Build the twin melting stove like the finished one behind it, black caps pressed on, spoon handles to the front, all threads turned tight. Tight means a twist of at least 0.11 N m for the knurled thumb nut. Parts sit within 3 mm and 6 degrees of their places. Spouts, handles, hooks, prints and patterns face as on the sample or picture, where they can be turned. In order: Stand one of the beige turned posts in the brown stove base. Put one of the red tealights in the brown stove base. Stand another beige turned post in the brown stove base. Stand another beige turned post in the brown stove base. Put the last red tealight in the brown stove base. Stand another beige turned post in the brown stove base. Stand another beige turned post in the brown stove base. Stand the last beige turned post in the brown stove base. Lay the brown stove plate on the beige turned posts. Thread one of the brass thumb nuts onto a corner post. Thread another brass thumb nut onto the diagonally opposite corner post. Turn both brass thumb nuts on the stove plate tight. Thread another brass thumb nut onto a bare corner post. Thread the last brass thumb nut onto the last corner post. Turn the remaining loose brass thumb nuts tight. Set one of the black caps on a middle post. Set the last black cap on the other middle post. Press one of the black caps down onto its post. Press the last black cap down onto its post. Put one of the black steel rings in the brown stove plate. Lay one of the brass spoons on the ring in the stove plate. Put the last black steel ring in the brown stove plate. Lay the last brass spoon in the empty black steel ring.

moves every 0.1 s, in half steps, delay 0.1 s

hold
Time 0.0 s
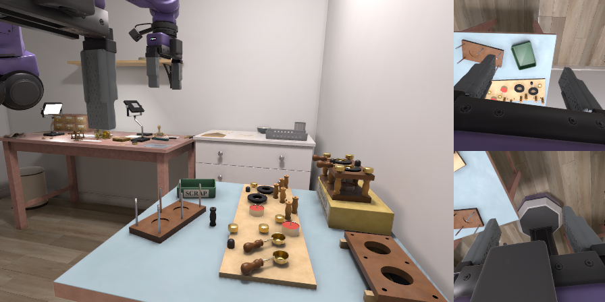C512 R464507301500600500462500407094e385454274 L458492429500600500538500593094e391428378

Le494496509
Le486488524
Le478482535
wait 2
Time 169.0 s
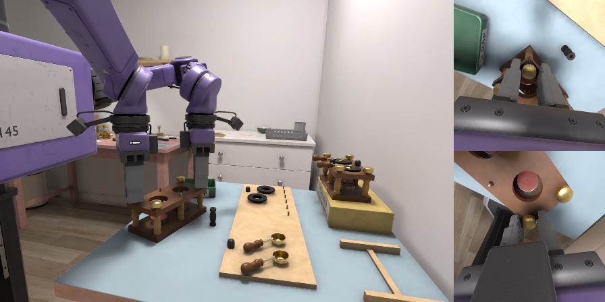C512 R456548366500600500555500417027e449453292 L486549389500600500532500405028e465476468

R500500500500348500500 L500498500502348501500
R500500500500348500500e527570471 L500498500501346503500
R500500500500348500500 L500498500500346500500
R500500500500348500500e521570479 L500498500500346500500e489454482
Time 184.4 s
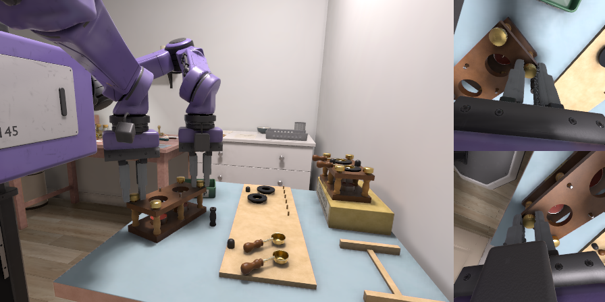C512 R456548366500600500593500536018e456472284 L486549389500600500600500510019e463464464

R500500500500644500500e482442520 L500500500500644500500e509548518
R500500500500644500500 L500500500500644500500
R500500500500644500500e477438527 L500500500500644500500
R500500500500644500500 L500500500500642500500
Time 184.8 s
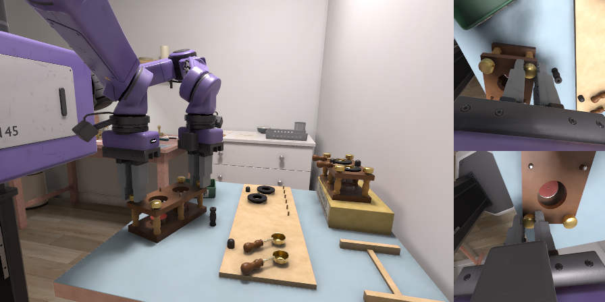C512 R456548366500600500591500459018e454463288 L486549389500600500577500436019e465471467

R500500500500644500500e470440532 L500500500500644500500e506540511
R501500498500644500500 L500500500498644499500
R503502499498644499500e464440540 L500500500498644499500
R503502499498644499500 L500500500498644499500
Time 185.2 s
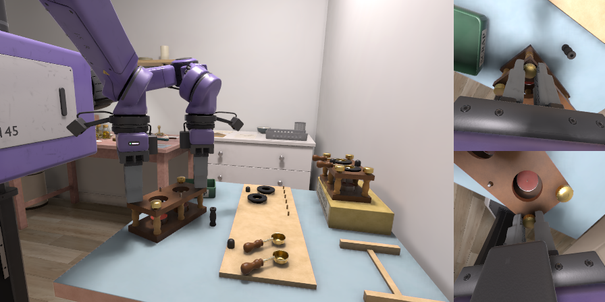C512 R456548366500600501536501407018e449453293 L486549389500600500510500400019e465477468

R501502498498644499500e457442550 L500500500500644500500e503540508
R501502498500644500500 L500500500500644500500
R501500498500644500500e450446556 L500502500500644500500
R501500498500620500500 L500502500500620500500
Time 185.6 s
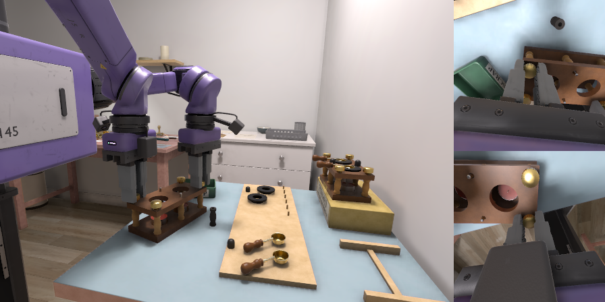C512 R456548366500600500468500405018e442443300 L486549389500600500444500417019e466483469

R501500498498578499500 L500500500500578500500
hold
hold
R500500500500502500500
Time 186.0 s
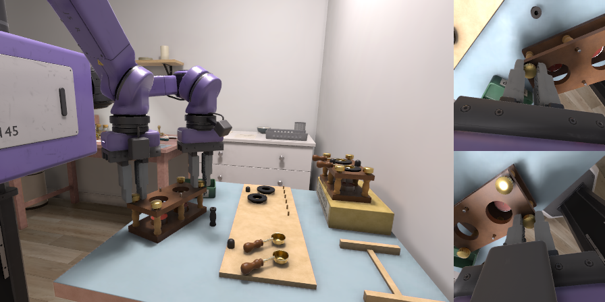C512 R456548366500600500424500435018e436437307 L486549389500600500410500457019e466487470

hold
hold
R500500500500500500510 L500500500500500500510
R500500500500500500509 L500500500500500500509
hold
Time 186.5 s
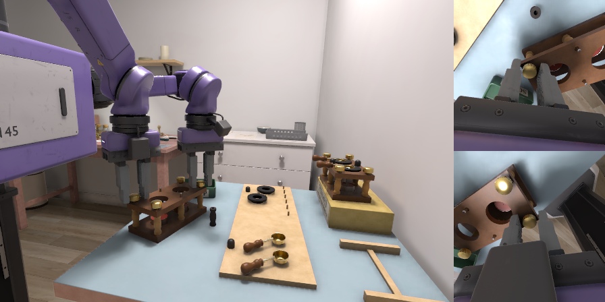C512 R456548366500600500424500435028e436437307 L486549389500600500410500457029e466487470

hold
R500500500500492500500 L500500500500492500500
R500500500500456500500e521518479 L500500500500456500500
R500500500500414500500 L500500500500414500500e499484497
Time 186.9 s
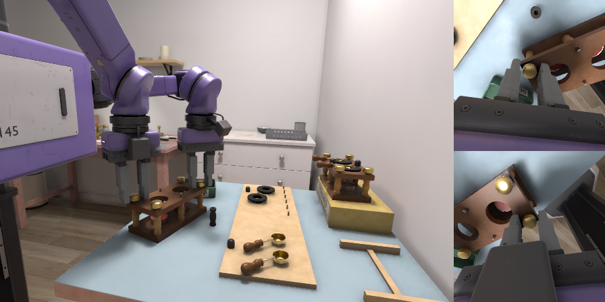C512 R456548366500600500424500435027e436437307 L486549389500600500410500457028e466487470

R500500500500378500500 L500500500500380500500
R500500500500362500500e549556446 L501500498500364500500
R500500500500358500500 L500500500500358500500
R500500500500358500500e546564449 L498500499500356500500e496466494
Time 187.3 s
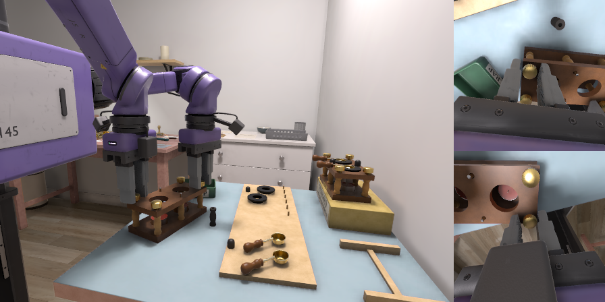C512 R456548366500600500478500402027e442443300 L486549389500600500452500412028e466483470

R500500500500358500500 L500498500500356500500
R500502500500356500500e540566457 L500500500499356502500e497468492
R500500500500356500500 L500498500500356500500
R498500499500356500500e531566466 L500500500500356500500e496464489
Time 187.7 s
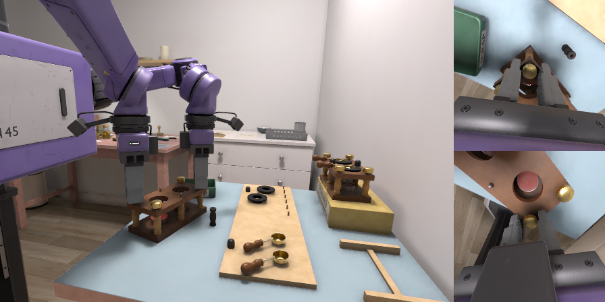C512 R456548366500600500553500415027e449453293 L486549389500600500528500404028e465477468

R500500500500356500500 L500498500502356501500
R498500499500356500500e526568472 L500500500502356501500e495464487
R500500500500358500500 L500498500500356500500
R500500500500358500500e521566479 L500500500500356500500
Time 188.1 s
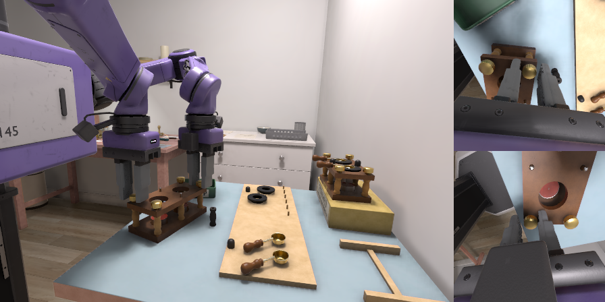C512 R456548366500600500598500478027e454463288 L486549389500600500588500452028e464471467

R500500500500358500500 L500498500500356500500
R500500500500356500500e517566483 L500500500499356502500e490456480
R500500500500356500500 L500498500500356500500
R500502500500356500500e513564486 L498500499500356500500e489456477
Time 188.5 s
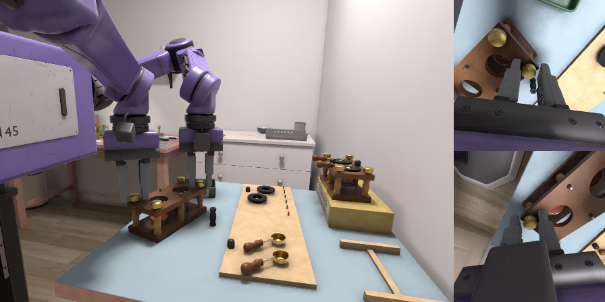C512 R456548366500600500585500553027e457473285 L486549389500600500596500529028e463464464

R500502500500356500500 L500498500502356501500
R500500500502356501500e507564490 L500500500501356503500e487454472
R500500500500356500500 L500500500499356502500
R500500500500364500500e503562493 L500500500500364500500e482452467
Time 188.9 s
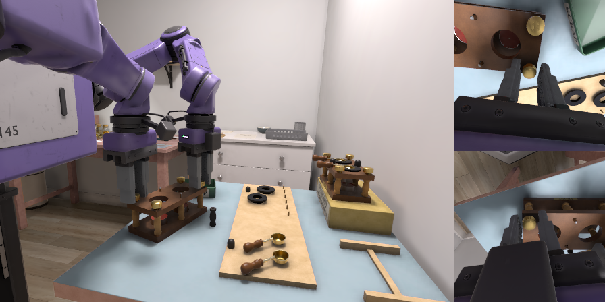C512 R456548366500600500532500595027e459483283 L486549389500600500556500583028e461457459

R500500500501400498500 L499498502500400500500
hold
R500500500500478500500 L500500500500478500500
R500500500500494500481 L500500500500494500481
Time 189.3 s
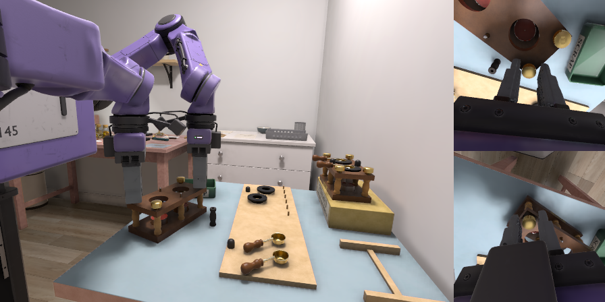C512 R456548366500600500471500596027e459490282 L486549389500600500498500600028e458450455

hold
hold
hold
R500500500500508500500 L500500500500508500500
R500500500500544500500 L500500500500544500500
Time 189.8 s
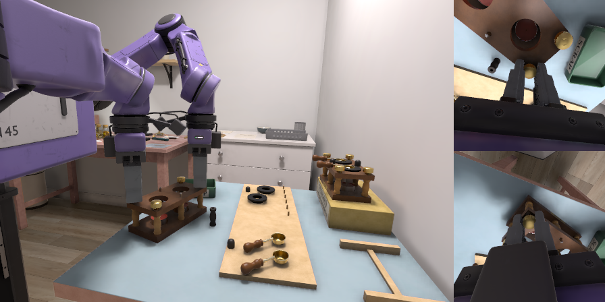C512 R456548366500600500469500595018e459491282 L486549389500600500495500600019e458450455

R500500500500586500500e497464501 L500500500500586500500e512534526
R500500500500622500500 L500500500500622500500
R500500500500638500500e494446504 L500500500500638500500e518554537
R500500500500642500500 L500500500500642500500
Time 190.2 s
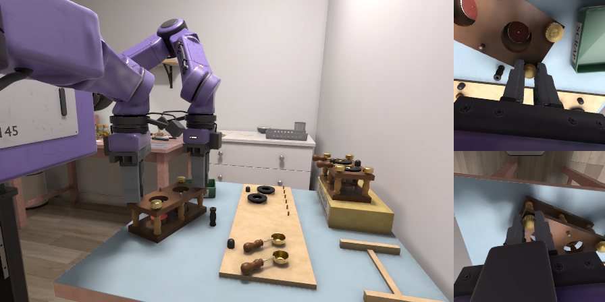C512 R456548366500600500494500600018e459486282 L486549389500600500521500598019e460454458

R500500500500644500500e491442509 L500500500498644499500e516554532
R500500500500644500500 L500500500498644499500
R500500500500644500500e489442515 L500500500498644499500e512552527
R500500500498644499500 L500500500500644500500
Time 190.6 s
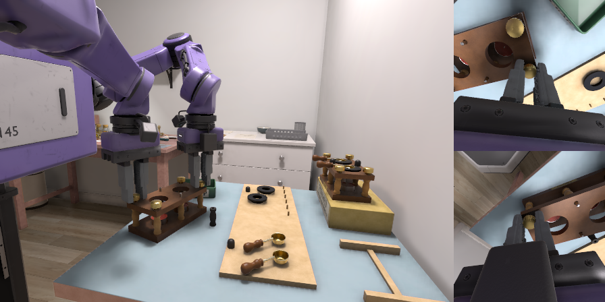C512 R456549366500600500573500569018e457477284 L486549389500600500588500547019e462462463

R500500500498644499500e485442517 L500500500500642500500e510548520
R500500500500644500500 L500500500500644500500
R500500500500642500500e481442522 L500500500498644499500
R499500497500642500500 L500500500498644499500
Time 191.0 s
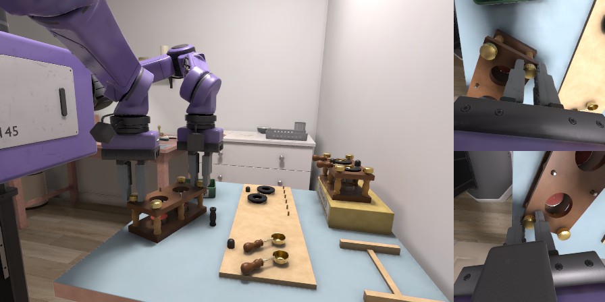C512 R456549366500600500600500507018e455467286 L486549389500600500598500480019e464469466

R499502497500644500500e474438528 L500500500498644499500e507544514
R499502497500644500500 L500500500498644499500
R500502500500644500500e471440535 L500500500500644500500e506544511
R500502500499644502500 L500500500500644500500
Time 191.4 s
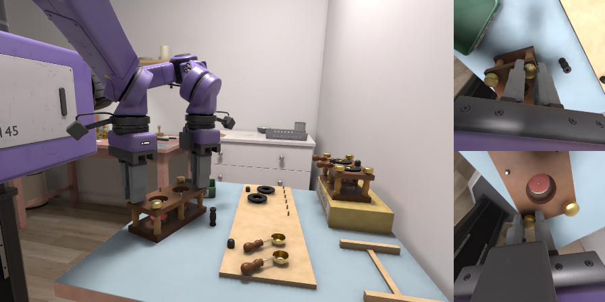C512 R456549366500600501569501427018e451457290 L486549389500600500547500412019e465475468

R500502500499644502500e465440543 L500500500498642499500
R500502500497644501500e460440548 L500500500498644499500
R500502500498644499500 L500500500498644499500
R500502500498644499500e452444555 L500500500498644499500e502538505
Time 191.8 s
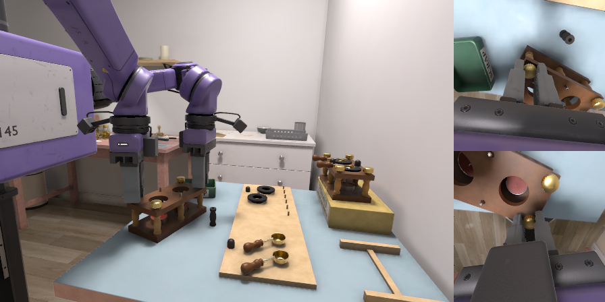C512 R456549366499600501497501400018e446447297 L486549389500600500471500404019e466481469

R500502500498636499500 L500500500500636500500
R501500498500600500500 L500500500500600500500
hold
R501500498500522500500
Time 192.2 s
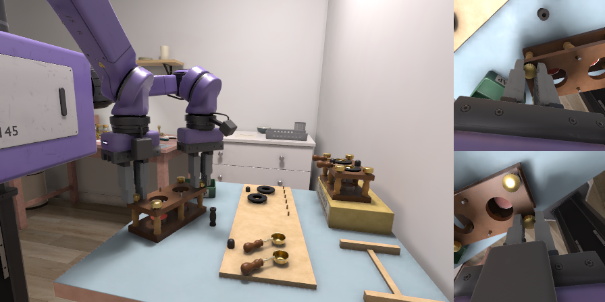C512 R456549366500600501430500428018e438439305 L486549389500600500414500449019e466486470

L500500500500506500500
hold
hold
hold
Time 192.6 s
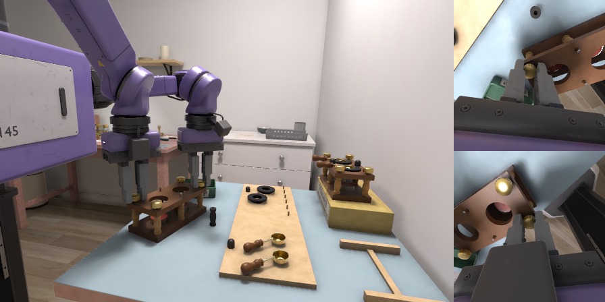C512 R456549366500600501424500435018e437438306 L486549389500600500410500457019e466487470

R500500500500500500510 L500500500500500500510
R500500500500500500509 L500500500500500500509
hold
hold
R498500499500476500500 L500500500500476500500
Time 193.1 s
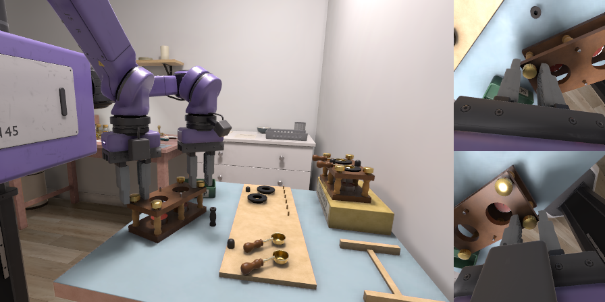C512 R456549366500600501424500435027e437438306 L486549389500600500409500458028e466487470

R498500499500434500500e526524472 L500500500500434500500e498490499
R498500499500394500500e541540455 L500500500500394500500
R500500500500368500500 L500500500500370500500
R502500501500360500500e549560448 L501500498500360500500
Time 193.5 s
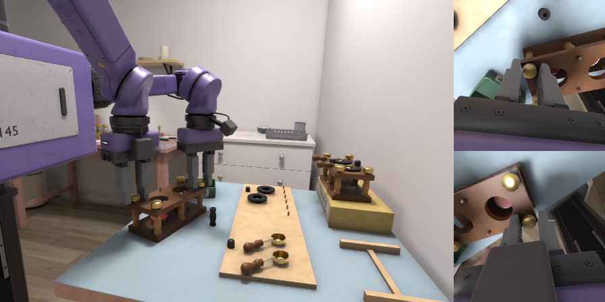C512 R456549366500600500443500418027e440440303 L486549389500600500423500436028e466486470

R502500501501358498500 L498500499500358500500
R500500500501358498500e544566452 L498500499500356500500e496466494
R500500500500356500500 L500498500500356500500
R500500500500356500500e537566462 L500498500500356500500
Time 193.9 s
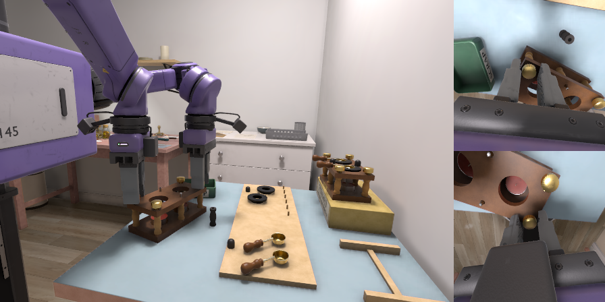C512 R456549366500600500516500401027e447450295 L486549389500600500489500401028e466480469

R500500500500356500500 L500500500499356502500
R500500500500356500500e529566467 L500500500499356502500e494464489
R500500500500356500500 L500500500502356501500
R500500500500356500500e523568473 L500498500502356501500e495464487
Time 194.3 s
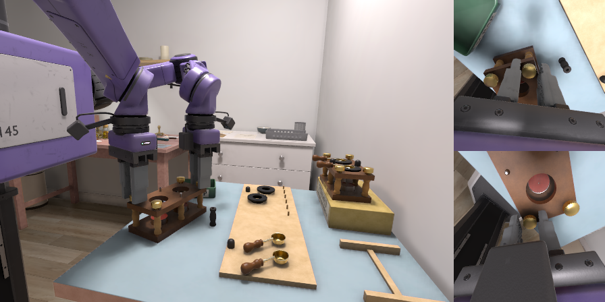C512 R456549366500600500582500442027e452460289 L486549389500600499563499422028e465474468

R500500500500358500500 L500498500502356501500
R500500500500358500500e520568481 L500498500500356500500
R500500500500358500500 L500500500500356500500
R500500500500356500500e514564484 L500500500500356500500e490456480
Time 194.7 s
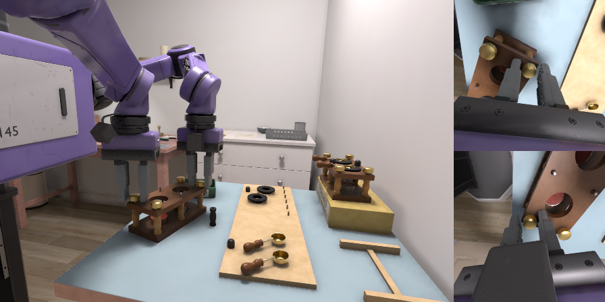C512 R456549366500600500600500507027e456470286 L486549389500600500598500480028e464467465

R500500500500356500500 L500500500500356500500
R500500500502356501500e510562487 L500500500500356500500e487456476
R500500500503356499500 L500498500500356500500
R500500500503356499500e507564490 L499498502499356502500e484452468
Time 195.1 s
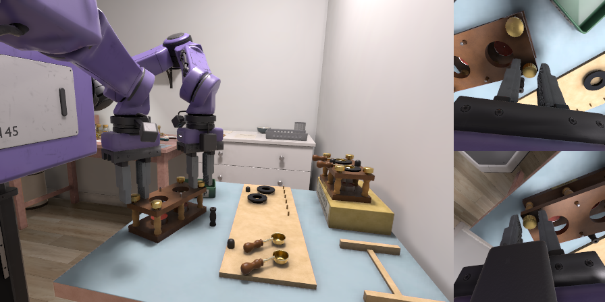C512 R456549366500600500566501575027e458479284 L486549389500600500583500555028e462460462

R498500499501356498500e505562494 L500498500499356502500e483450466
R498500499500380500500 L500498500499380502500
R500500500500422500500 L500500500500422500500
hold
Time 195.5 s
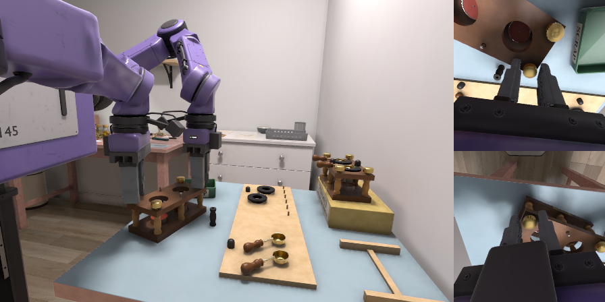C512 R456549366500600500485500599027e459489282 L486549389500600500512500599028e459452457

hold
R500500500500498500481 L500500500500498500482
hold
hold
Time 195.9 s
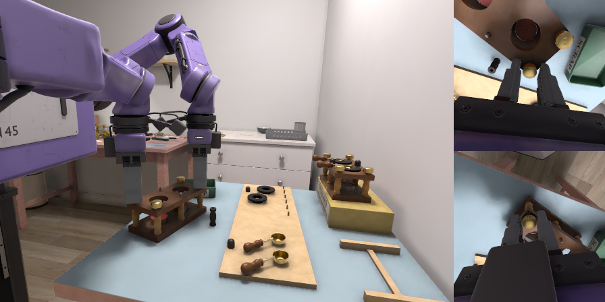C512 R456549366500600500469500595018e459491282 L486549389500600500495500600019e458450455

hold
R500500500500524500500 L500500500500524500500
R500500500500564500500e499474502 L500500500500566500500e510528520
R500500500498606499500e498458504 L500500500500606500500
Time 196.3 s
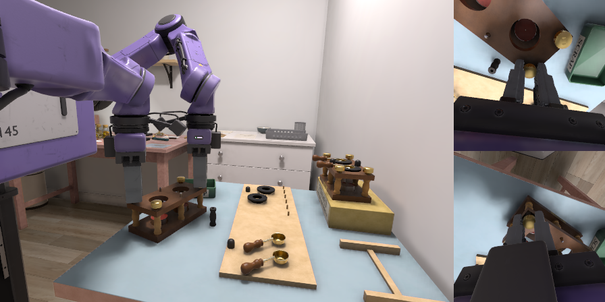C512 R456549366500600500471500596018e459491282 L486549389500600500497500600019e458450455

R500500500498630499500 L500500500500630500500
R500500500498640499500e494442508 L500500500500640500500e518554537
R500500500500642500500 L500500500500642500500
R498500499500644500500e490442511 L500500500500644500500
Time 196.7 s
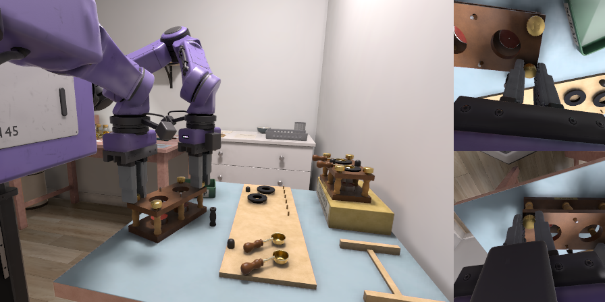C512 R456549366500600500541500591018e458483283 L486549389500600500564500577019e461457460

R500500500500644500500 L500500500500644500500
R498500499500644500500e489440515 L500500500498644499500e510550522
R500500500500644500500 L500500500498644499500
R500500500500644500500e484440519 L500500500498644499500e510550522
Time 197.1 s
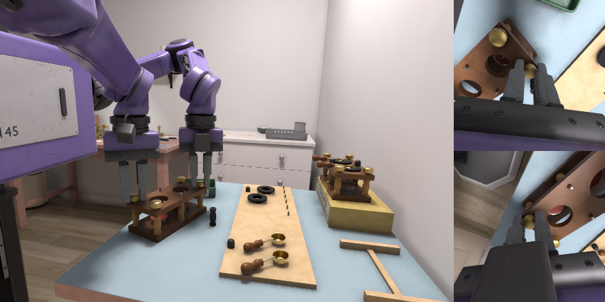C512 R456549366500600500593500536018e457473284 L486549389500600500600500510019e463465464

R500500500499644502500 L500500500500644500500
R500500500499644502500e480440524 L500500500500644500500e508546515
R501500498499644502500e477440527 L500500500500642500500
R501500498498644499500e474440528 L500500500500644500500
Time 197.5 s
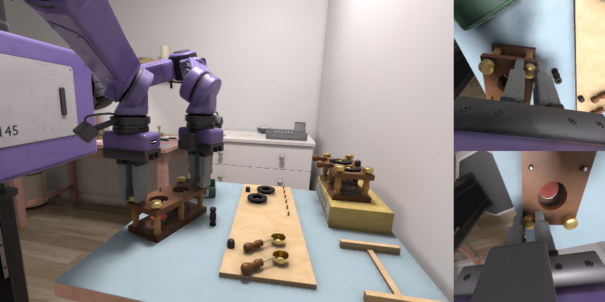C512 R456549366500600501591501459018e454463288 L486549389500600500577500436019e465472467

R501500498498644499500 L500500500498644499500
R501500498498644499500e467436538 L500500500498644499500
R500500500498646499500 L499500502498644499500
R500500500500644500500e460438543 L497500501500646500500e504536506
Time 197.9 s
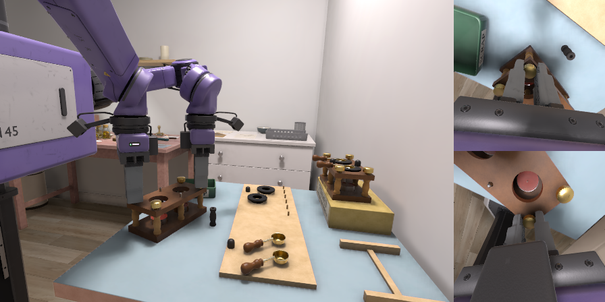C512 R456549366500600500536500407019e450454292 L487549388500600499511499401019e465478469

R501500498500646500500e457440546 L497500501500646500500
R501500498500646500500 L499500502500646500500
R501500498498646499500e451444554 L500502500500644500500
R501500498498622499500 L499502502500622500500
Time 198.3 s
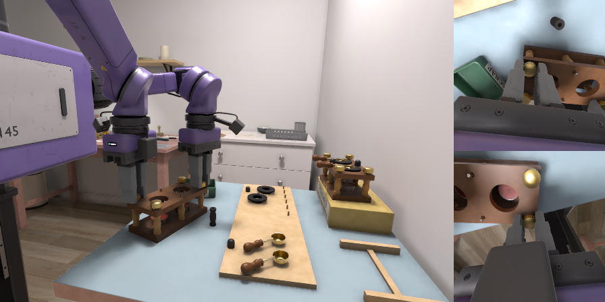C512 R456549366500600501460501409019e443444299 L486549389500600500437499422019e466484470

R501500498498580499500 L500502500500580500500
R499500497500538500500
hold
hold
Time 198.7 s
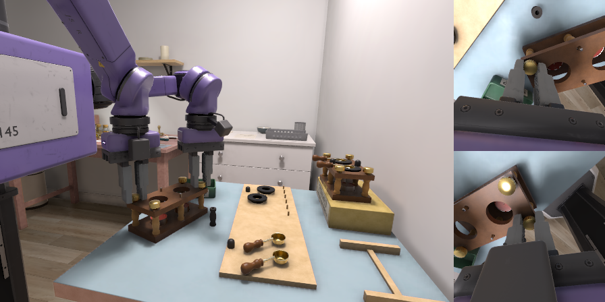C512 R456549366500600500424500435018e438438306 L486549389500600500410500457019e466487470

hold
R501500498500500500510 L498500499500500500510
R501500498500500500509 L498500499500500500509
hold
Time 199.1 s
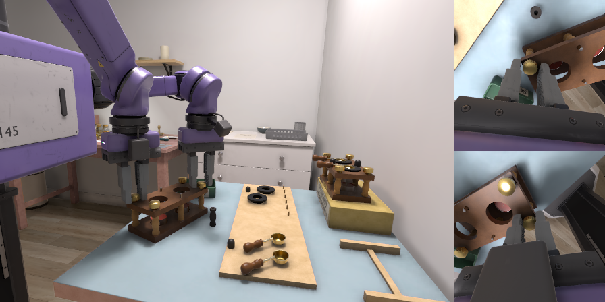C512 R456549366500600500424500435028e437438306 L486549389500600500409500458028e466487470

L500500500
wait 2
R499498502500456500500 L501500498500456500500e501496498
R499498502500414500500 L502500496500414500500
R499498502500376500500e547548451 L503500495500376500500
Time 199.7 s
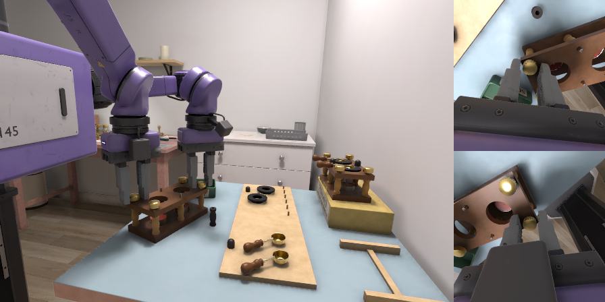C512 R456549366500600500430500428027e438438305 L486549389500600500414500450028e466487470

R500500500500362500500 L503500493500362500500
R498500499500358500500e549562448 L503500493500358500500e501466489
R497500501500366500482 L503498495502364501481e501468489
R497500501500402500500 L502500496502400501500
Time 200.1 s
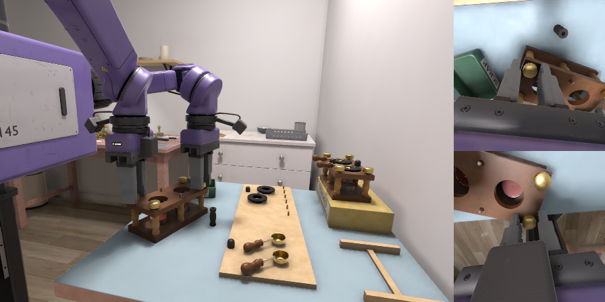C512 R456549366500600500497500400026e445446298 L487549388500600500470500405028e466482469

R500500500500444500500
L501500498500478500500
hold
hold
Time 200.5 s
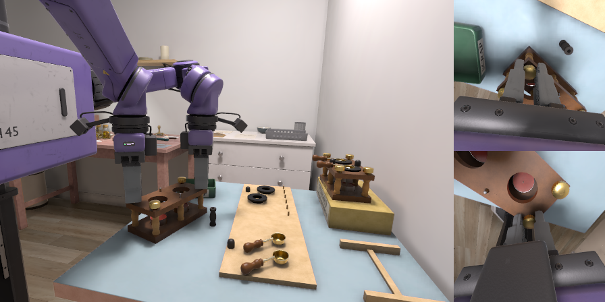C512 R456549366500600500529500404018e448452294 L487549388500600500503500400019e466479467

hold
R499500502500546500500 L499500497498546499500
R499500502500592500500e475460530 L499500497498584499500
R500500500500632500500 L498500499500586500500
R500502500500640500500e458444547 L499500502500556500500
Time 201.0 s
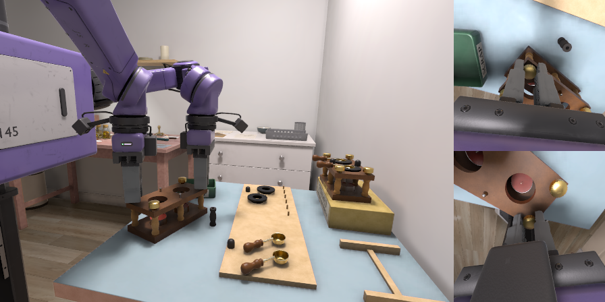C512 R456549366500600500522500402018e447450295 L487549387500600500495500400019e467480468

R500500500500606500500
R501500498500562500500
R501500498
hold
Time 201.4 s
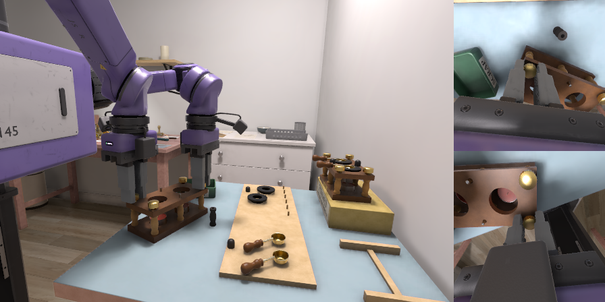C512 R456549366500600501457501410019e442442301 L487549387500600500465500406019e467482468

hold
hold
L499500502500546500500e500516504
L499500502500592500500
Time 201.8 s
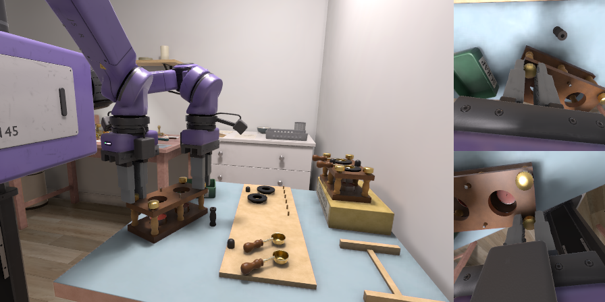C512 R456549366500600501451501413018e441442302 L487549387500600500464500407019e467482468

L499500502500632500500e503536503
L501500503500640500500
L502500501500606500500
hold
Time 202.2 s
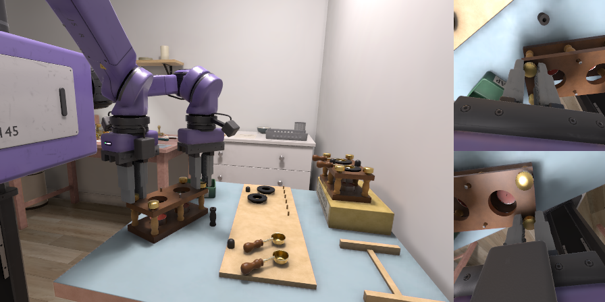C512 R456549366500600501450501413018e441442301 L487549387500600500415500447019e467486469

hold
L500500500500508500500
hold
hold
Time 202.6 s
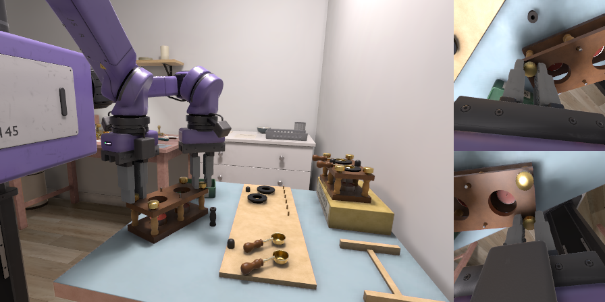C512 R456549366500600501451501413018e441442302 L487549387500600500407500463019e467487469

hold
R501500498498500499510 L500500500500500500510
R501500498498500499509 L500500500500500500509
R500500500
R500500500500500500500
